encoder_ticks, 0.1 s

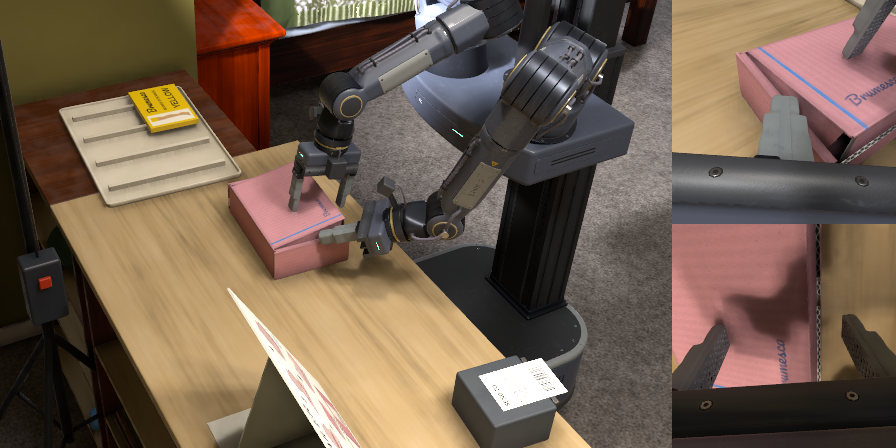R joints -70 95 -70 82 71 55 88, 503 76 799, 18 -1 -98, -98 6 -18, 90. L joints 31 61 6 109 -64 -47 -11, 534 171 793, 72 -58 -38, -63 -78 0, 0. Torso joints 513. Base. Camera 1226 1353 1870, -41 -68 -61, -87 49 4
1253,3128,1251,2984,2861,2679,3044,90,2406,2737,2116,3292,1316,1517,1928,0,513,0,0,2048

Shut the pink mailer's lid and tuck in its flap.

1255,3134,1259,2982,2863,2678,3046,90,2404,2739,2114,3292,1323,1522,1924,0,512,0,0,2048
